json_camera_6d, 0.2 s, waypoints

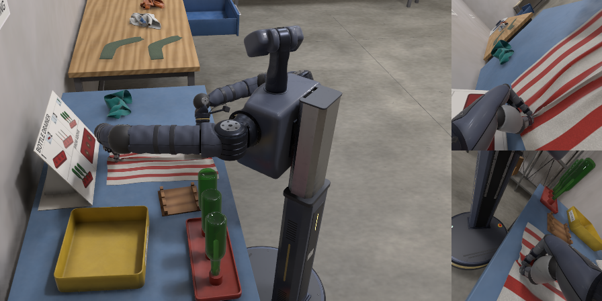R -78 17 1944, -2 81 59, 10 59 -80, 0, tips 15 39 124, 17 52 126, 6 44 69, -10 40 62, -21 40 56. L -451 30 1909, -2 81 59, 10 59 -80, 0, tips 14 -38 125, 17 -51 125, 6 -44 69, -10 -40 62, -21 -40 56. Base. Camera 1163, 2 -81 -58
{"right": {"position": [-0.078, 0.017, 1.944], "rotation": [0.995, -0.040, 0.096, 0.102, 0.587, -0.804], "gripper": 0.000, "thumb": [0.015, 0.039, 0.124], "index": [0.017, 0.052, 0.126], "middle": [0.006, 0.044, 0.069], "ring": [-0.010, 0.040, 0.062], "little": [-0.021, 0.040, 0.056]}, "left": {"position": [-0.451, 0.030, 1.909], "rotation": [0.995, -0.040, 0.095, 0.100, 0.585, -0.805], "gripper": 0.000, "thumb": [0.014, -0.038, 0.125], "index": [0.017, -0.051, 0.125], "middle": [0.006, -0.044, 0.069], "ring": [-0.010, -0.040, 0.062], "little": [-0.021, -0.040, 0.056]}, "base": [0.000, 0.000, 0.000]}

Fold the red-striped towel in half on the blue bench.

{"right": {"position": [-0.078, 0.020, 1.947], "rotation": [0.995, -0.045, 0.093, 0.102, 0.585, -0.805], "gripper": 0.000, "thumb": [0.018, 0.065, 0.113], "index": [0.022, 0.025, 0.113], "middle": [0.006, 0.044, 0.067], "ring": [-0.010, 0.040, 0.059], "little": [-0.021, 0.040, 0.054]}, "left": {"position": [-0.453, 0.035, 1.911], "rotation": [0.995, -0.041, 0.094, 0.100, 0.581, -0.807], "gripper": 0.000, "thumb": [0.018, -0.065, 0.113], "index": [0.022, -0.023, 0.111], "middle": [0.006, -0.044, 0.066], "ring": [-0.010, -0.040, 0.059], "little": [-0.020, -0.041, 0.054]}, "base": [0.000, 0.000, 0.000]}
